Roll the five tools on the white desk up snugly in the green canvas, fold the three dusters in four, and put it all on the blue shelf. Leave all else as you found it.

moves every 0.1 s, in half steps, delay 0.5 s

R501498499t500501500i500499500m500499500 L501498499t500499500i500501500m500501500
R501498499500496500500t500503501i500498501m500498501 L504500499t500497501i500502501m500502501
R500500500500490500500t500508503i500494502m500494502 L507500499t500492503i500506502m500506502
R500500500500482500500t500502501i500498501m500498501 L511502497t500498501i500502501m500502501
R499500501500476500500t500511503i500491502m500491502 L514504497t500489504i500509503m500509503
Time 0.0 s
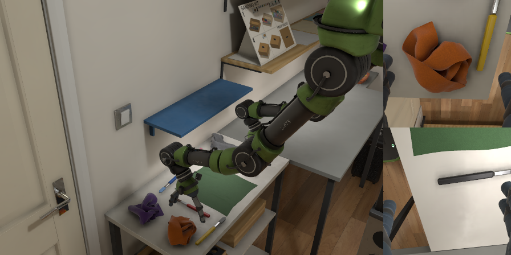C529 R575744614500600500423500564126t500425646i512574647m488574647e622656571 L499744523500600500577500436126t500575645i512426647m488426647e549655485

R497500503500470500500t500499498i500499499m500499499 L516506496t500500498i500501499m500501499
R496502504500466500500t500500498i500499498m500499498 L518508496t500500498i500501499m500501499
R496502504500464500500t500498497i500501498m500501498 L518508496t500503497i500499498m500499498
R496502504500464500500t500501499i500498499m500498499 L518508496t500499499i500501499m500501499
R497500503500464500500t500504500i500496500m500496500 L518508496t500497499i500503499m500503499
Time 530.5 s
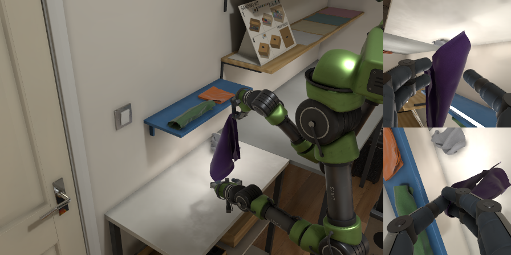C529 R546676594479578559547561436000t500495646i512502647m488505648e633697543 L537732549507544590400503506040t500529646i512472647m488472646e606694432

L515496519506492500500t500497500i500502500m500503500
L522494529507488502500t500496499i500503499
L528492537510484502500t500498500i500502500m500502500
L530490543511482503500t500497499i500503499m500502499
L535486547514480503500t500500501i500499500m500501500
L536482551515476504500t500496499i500502499m500503499
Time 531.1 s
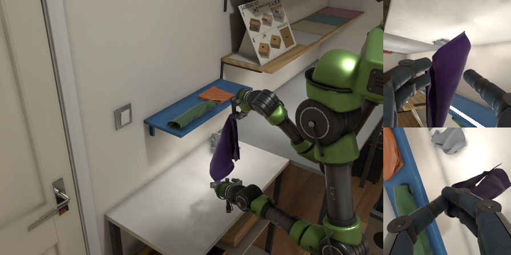C529 R546676594479578559547561436000t500495646i512502647m488505648e633697543 L537731549506543590400503505040t500529646i512473647m488472646e605694431

L536480554517474506500t500500501i500500501m500500501
L536480557518474507500t500497499i500502500m500502500
L539480557520474506500t500500501i500500501m500500501
L539482554518476505500t500496500i500504500m500505500
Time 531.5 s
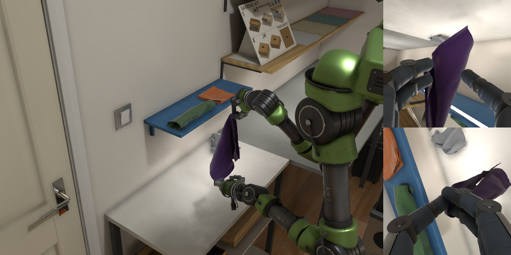C529 R546676594479578559547561436000t500495646i512502647m488505648e633697543 L541731555499539592400503497033t500526645i512475646m488475646e599695429

L533484546514480503500i500504500
L525488532510486502500t500499500i500502500m500501500
L515492519t500496499i500503499m500503499
Lt500499500i500501500m500501500
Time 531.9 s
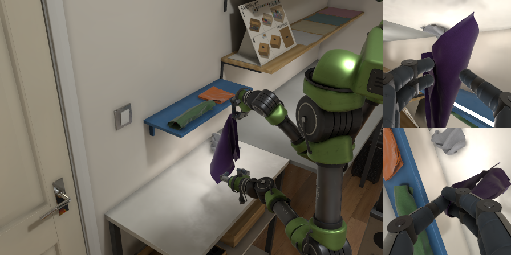C529 R546676594479578559547561436000t500495646i512502647m488505648e633697543 L546729563485532594401501484031t500524645i512476646m488476646e590697432

Lt500497499i500502499m500502499
Lt500494498i500504499m500505499
Lt500490497i500507498m500508498
hold
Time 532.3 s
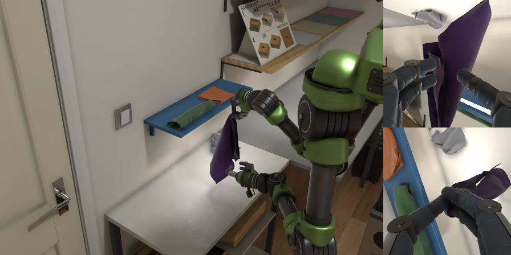C529 R546676594479578559547561436000t500495646i512502647m488505648e633697543 L550726570475524594403500474025t500521645i512479646m488480646e586698438

L501500504t500505502i500498501m500497501
L501500513i500496502
L501500521
L502498531
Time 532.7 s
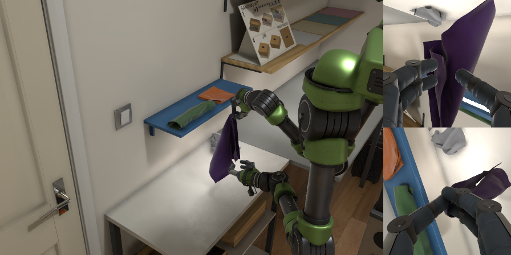C529 R546676594479578559547561436000t500495646i512502647m488505648e633697543 L551726571474524594404501473018t500517644i512482645m488483646e586698439

L502500537
L505500543
L506502544500502500500
L508502543500510500500
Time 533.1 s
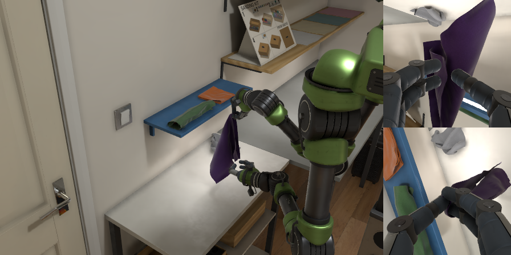C529 R546676594479578559547561436000t500495646i512502647m488505648e633697543 L551726572474524594404501473018t500518645i512482646m488483646e586698440

L508502540500516500500
L509504533500518500500
L508502526499514501500
L507502516
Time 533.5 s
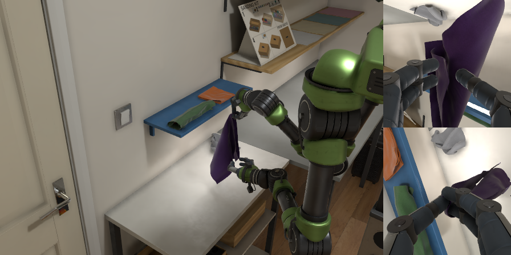C529 R546676594479578559547561436000t500495646i512502647m488505648e633697543 L551726578474524594404501473021t500520645i512482646m488482646e586699446

hold
L501500501500502500500
hold
L501498499
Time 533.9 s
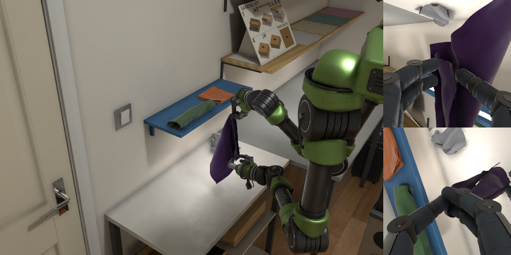C529 R546676594479578559547561436000t500495646i512502647m488505648e633697543 L552727584481524595402501480021t500520645i512482646m488482646e586700450

hold
hold
hold
L501498496501512501500
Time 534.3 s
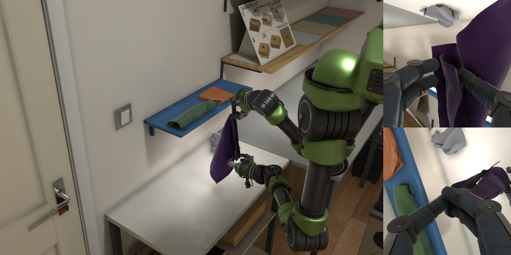C529 R546676594479578559547561436000t500495646i512502647m488505648e633697543 L552727586483524596401500483021t500520645i512482646m488482646e586700451

L500498494501524501500t500498500i500502500m500502500
L497498491500532500500t500497499
L494498491500536500500t500497500i500503500
L493500493500534500500i500501500
L492498494500530500500t500495499i500503499m500503499
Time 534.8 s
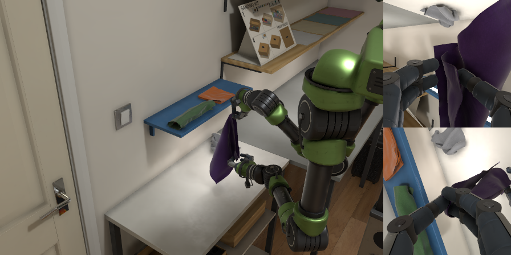C529 R546676594479578559547561436000t500495646i512502647m488505648e633697543 L552727586484524596401500483021t500520645i512482646m488482646e586700450

L492498497500524500500t500496500i500505500m500504500
L492496497501518501500t500496500i500504500
L490496498501512501500t500497501i500504501m500503501
L490496498t500496500i500504500m500504500
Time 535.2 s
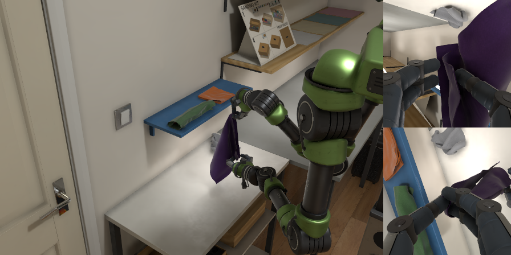C529 R546676594479578559547561436000t500495646i512502647m488505648e633697543 L552727585500524597400500499017t500517645i512484646m488483646e587699447

Lt500496500i500505500m500504500
Lt500495500i500505500m500505500
Lt500496500i500505500m500504500
Lt500495500i500505500m500504500
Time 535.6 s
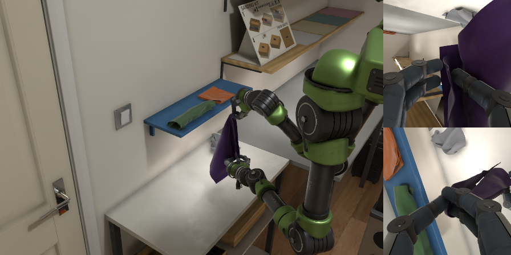C529 R546676594479578559547561436000t500495646i512502647m488505648e633697543 L551727585512524596401500512009t500513645i512487646m488487646e588699448

Lt500495500i500505500m500505500
Lt500495500i500506500m500505500
Lt500495499m500505500
Lt500498499m500507499
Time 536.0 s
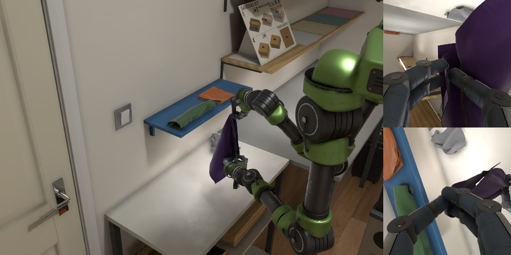C529 R546676594479578559547561436000t500495646i512502647m488505648e633697543 L550727585514524596401500514000t500508645i512492647m488491646e588699448

Lt500493497i500507497m500505498
Lt500488495i500510495m500508496
Lt500484493i500512494m500510495
hold
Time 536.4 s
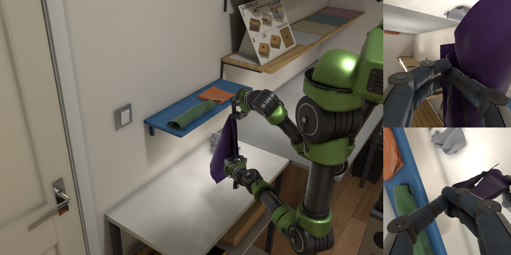C529 R546676594479578559547561436000t500495646i512502647m488505648e633697543 L550727585514524596401500514000t500507647i512494648m488493648e588699448

R504500499 L499498496
R506500500500502503500 L494494491496502501500t500486493
R510502502 L489490489494504503500
R510500502499502504500 L487486487490506504500
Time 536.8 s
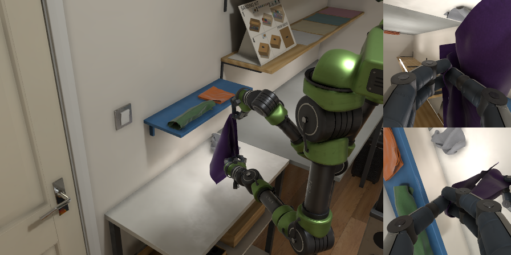C529 R546676594479578559547561436000t500495646i512502647m488505648e633697543 L550727585514524596401500514000t500506647i512496648m488494648e588699448

R513502502499504504500 L485486484489506505500
R513502502499504504500 L483482483486506505500
R514502503499506504500 L482482481484508507500
R514502503497506506500 L482480481484510507500
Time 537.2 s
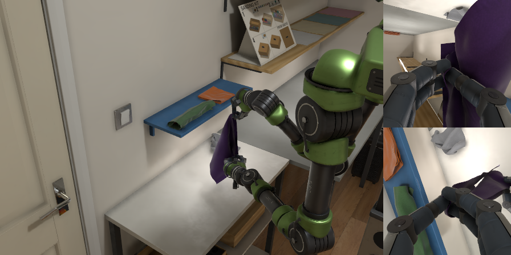C529 R547676594479578559546561436000t500495646i512502647m488505648e634697543 L549726584514525596401500515000t500506647i512496648m488494648e589699448

R514502503497506506500 L483480480484510507500
R516502502497506506500 L483480480484510507500
R516502502497506506500 L482480478483510508500
R516502502497506506500 L482480478483510508500
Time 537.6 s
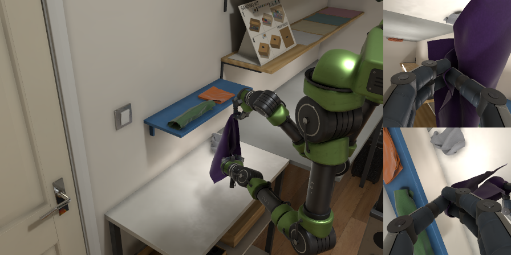C529 R548676594478578559543562434000t500495646i512502647m488505648e635697543 L546724581517532593402498518000t500506647i512496648m488494648e589699447

R518502505497508506500 L476476476479512510500
R523504506497510508500 L469470471474514511500
R525506506496510510500 L467466468473516512500
R528508506493512513500 L467464471471518514500
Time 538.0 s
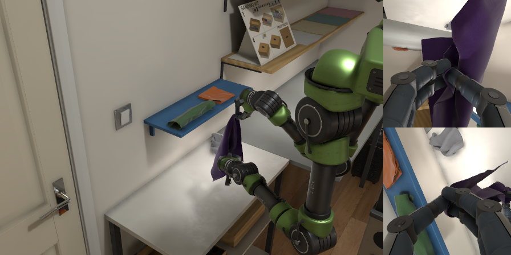C529 R550677595478578558539562432000t500495646i512502647m488505648e637698543 L543722578520541589403497523000t500506647i512496648m488494648e590699448

R530510505488512517500 L472464480476516515500
R531510503483512522500 L476464487480512517500
R530514502478512527500 L480468497484508518500
R531514501475510529500 L484468504488506520500
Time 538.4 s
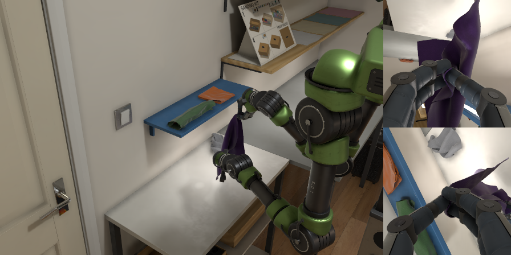C529 R553678596477579558533562429000t500495646i512502648m488505648e639698543 L538718574523553582405495530000t500506647i512496648m488494648e589700451

R531514501475512529500 L487470510490506518500
R531514501474512531500 L487470513490506518500
R531516501474512531500 L487470513490506518500
R531516501475510529500 L487470513491504520500
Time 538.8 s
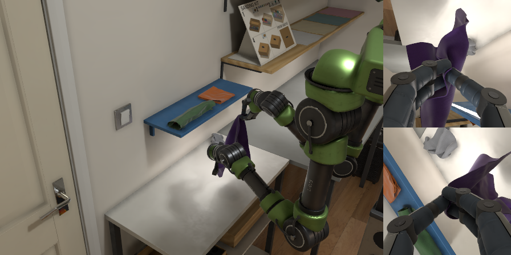C529 R557680596472580553523559422000t500495646i512502648m488505648e643699543 L534713571524564573408491538000t500506647i512496648m488494648e586700456

R530516499475510529500 L489472511491504520500
R530516499475510529500 L490470513491506520500
R530516499475512529500 L489472511490506518500
R530516499474512531500 L489470511490506518500
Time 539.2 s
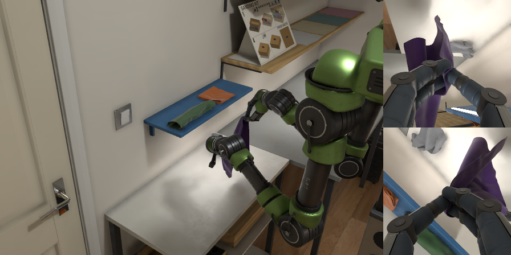C529 R561682597462582543509550414000t500495646i512503648m488505648e649699542 L532709573520570569410485542000t500505647i512496647m488494648e583700460

R530516499474512531500 L488472514490506518500
R530516499475512529500 L491472517490506518500
R530518499477512528500 L495476524491506522500
R530520499477512525500 L498480530492504527500
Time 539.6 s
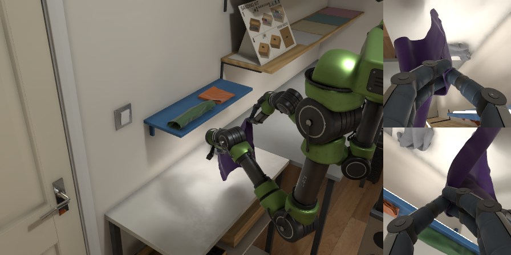C529 R566685597452580535497538408000t500495646i512503648m488505648e657700540 L530705575514575564414478545000t500505647i512496647m488494648e580699464

R528522498477514519500 L502484540495504532500
R528522498477514517500 L508488548498504535500
R527524496479516512500 L510492557498504538500m500511495
R526526495479516512500 L512494561499504540500
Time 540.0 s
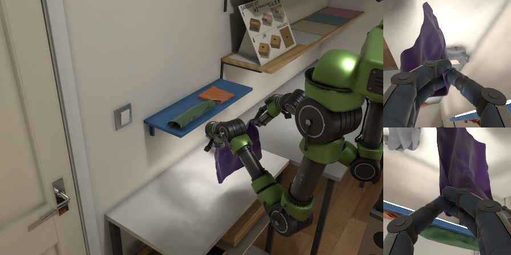C529 R570687597441576528486524404000t500495646i512503648m488504648e665699537 L528701577508580560418472549000t500505647i512497647m488494648e578699469

R524526496477516511500 L515496564499504540500
R526526495477516511500 L515496564499504540500
R524524496477514511500 L517496564498504541500
R524524496479514512500 L519498565498504541500
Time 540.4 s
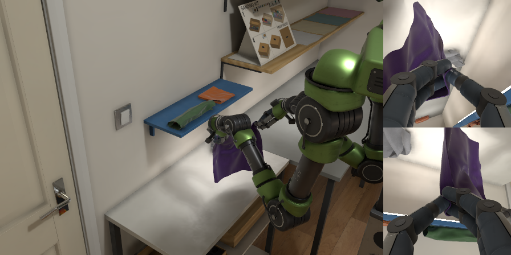C529 R574691596435573523477510403000t500495646i512503648m488504648e671698533 L528699584495582557425459552000t500505646i512497647m488494648e577698473

R521522496480514511500 L523500570498506538500
R518522496483514508500 L526502573499508534500
R513520496486514505500 L530506577498508530500
R509518494487512504500 L534508578497508525500
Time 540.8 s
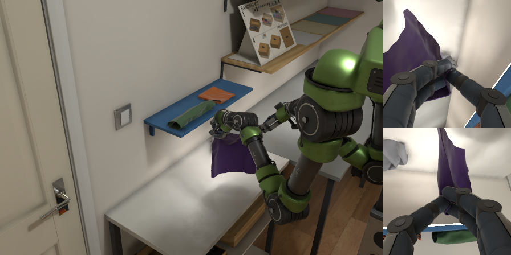C529 R577695596433572520468497405000t500495646i512503648m488504648e674698531 L529699595479580557436445554000t500505646i512497647m488494648e578697478

R506516494489512503500 L535510580495508524500
R506514494489510503500 L537510578497510523500
R504512496490510501500 L534510570497508520500
R503510494491508503500 L530508560497506517500
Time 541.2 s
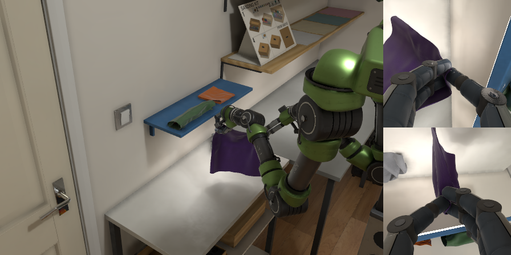C529 R580699596431570518462485409000t500495646i512503648m488504648e676697528 L532699606466575557450435557000t500505646i512497647m488494648e579695484

R501508496 L522504543
L512502524500504506500
hold
hold
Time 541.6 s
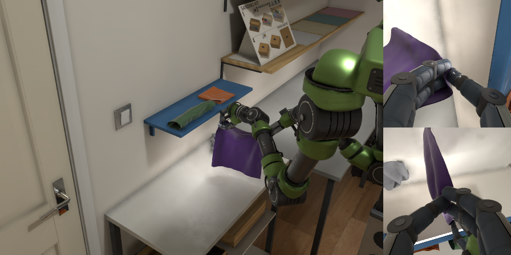C529 R581701595431570518457479412000t500495646i512503648m488504648e677697527 L537701619459572556461431560000t500505646i512497647m488494648e580692493

hold
hold
hold
hold
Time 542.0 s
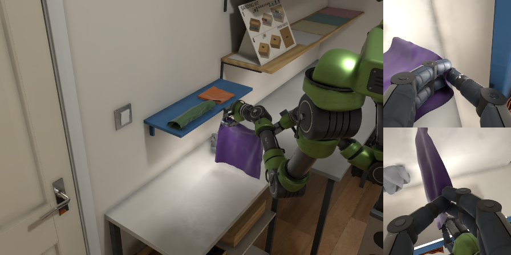C529 R581703595431570517455477414000t500495646i512503648m488504648e677697527 L540702624457570556465429562000t500505646i512497647m488494648e580690497

R500498494 L499498496
hold
hold
L499498496
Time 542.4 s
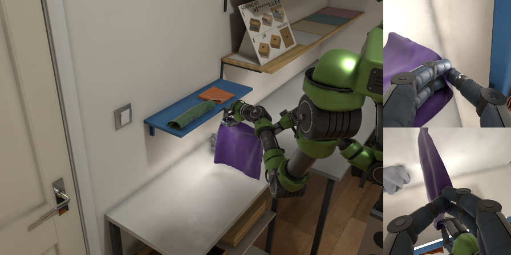C529 R581703595431570517455477414000t500495646i512503648m488504648e677697527 L540702625457570557466429562000t500505646i512497647m488494648e580690497

R500498497
hold
hold
hold
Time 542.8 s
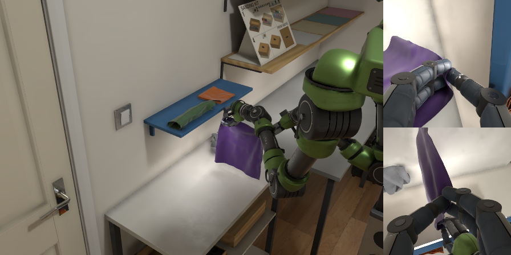C529 R581703595431570517455477414000t500495646i512503648m488504648e677697527 L540702624457570557466429562000t500505646i512497647m488494648e580690497

hold
hold
hold
hold
